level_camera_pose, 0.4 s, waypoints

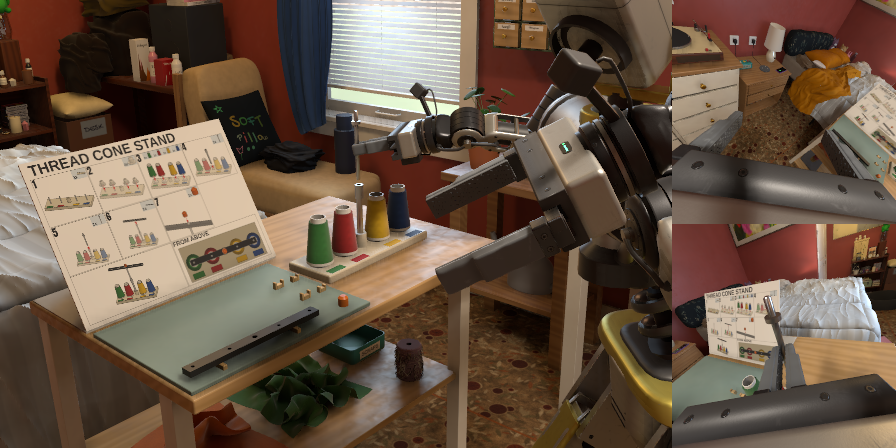R 32 388 1474, -93 22 29, 30 0 95, 7. L 80 224 576, -88 46 10, 5 -12 99, 110. Base. Camera 1407, -1 34 94, 100 4 0
R508597618407522529530500595007 L520556394412546510505488599110 B500500500

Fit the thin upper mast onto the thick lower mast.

R508597619407521529530500596000
